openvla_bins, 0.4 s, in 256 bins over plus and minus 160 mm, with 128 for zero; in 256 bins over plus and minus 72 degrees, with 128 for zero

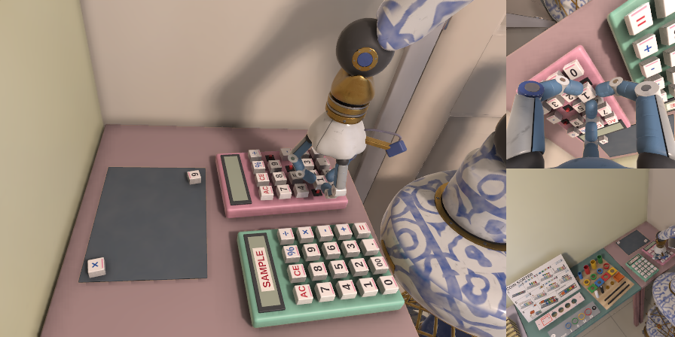R 121 28 660, -10 74 67, -77 37 -52, 21, tips 0 -20 133, 14 8 132, -17 11 133. Base. Camera 505, 11 -74 -67

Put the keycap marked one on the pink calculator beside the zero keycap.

127 135 135 128 130 130 11 128 128 128 128 128 128 128 128 128 128 128 128
